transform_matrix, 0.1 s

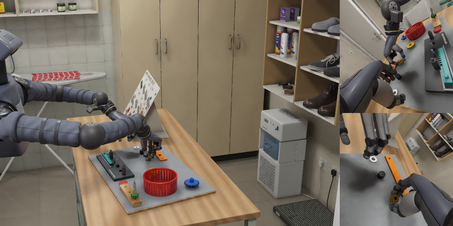R 632 22 34, 0 0 -100, 64 77 0, 19, tips 15 28 125, 24 61 126, 7 62 126, -10 40 66, -21 39 60. L 536 143 78, 18 -18 -97, -69 68 -26, 45, tips 15 -17 124, 21 -77 126, 4 -77 125, -12 -78 122, -27 -80 109. Base. Camera 399 -1708 828, 18 93 -32, 98 -19 -1
right matrix: -0.766 0.642 0.001 0.632 0.642 0.766 -0.002 0.022 -0.002 -0.001 -1.000 0.034; gripper: 0.019; thumb: 0.015 0.028 0.125; index: 0.024 0.061 0.126; middle: 0.007 0.062 0.126; ring: -0.010 0.040 0.066; little: -0.021 0.039 0.060
left matrix: -0.704 -0.686 0.181 0.536 -0.710 0.681 -0.182 0.143 0.002 -0.256 -0.967 0.078; gripper: 0.045; thumb: 0.015 -0.017 0.124; index: 0.021 -0.077 0.126; middle: 0.004 -0.077 0.125; ring: -0.012 -0.078 0.122; little: -0.027 -0.080 0.109
base: 0.000 0.000 0.000

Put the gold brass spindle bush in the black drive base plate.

right matrix: -0.766 0.642 0.000 0.632 0.642 0.766 -0.003 0.021 -0.002 -0.002 -1.000 0.034; gripper: 0.003; thumb: 0.016 0.039 0.122; index: 0.023 0.059 0.124; middle: 0.006 0.059 0.123; ring: -0.010 0.040 0.064; little: -0.021 0.039 0.058
left thumb: 0.015 -0.016 0.124
